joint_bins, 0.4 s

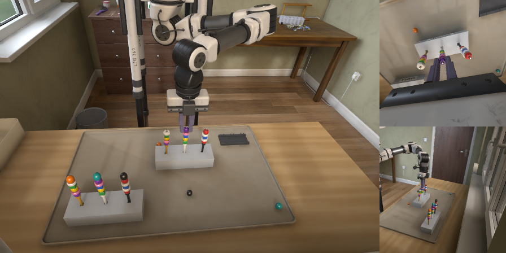R joints -65 103 88 118 -103 -85 -53, 663 36 934, 0 0 -100, 0 100 0, 15. Torso joints 615. Base. Camera 1180 -34 1366, -76 12 -63, 11 99 5

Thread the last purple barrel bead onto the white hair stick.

129 127 130 126 130 128 129 74 128 128 128 128
